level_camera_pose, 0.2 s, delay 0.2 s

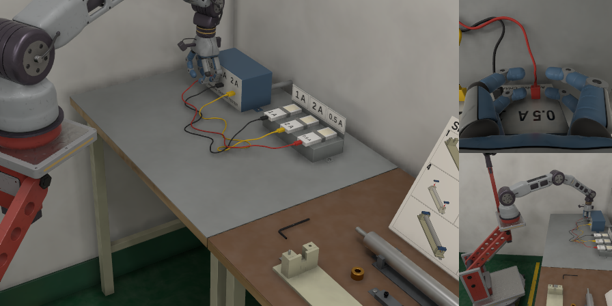R -62 1051 2147, -6 100 -4, -52 0 85, 29, tips 19 -22 130, 18 23 130, -18 23 130, -18 -23 130. Base. Camera 1096, 1 52 85, 100 -2 0
R484763787494600496448500585029t500500500i500500500m500500500r500500500 B500500500

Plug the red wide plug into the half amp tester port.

R480746784496600498448500585056t500485508i500515508m500515508r500485508
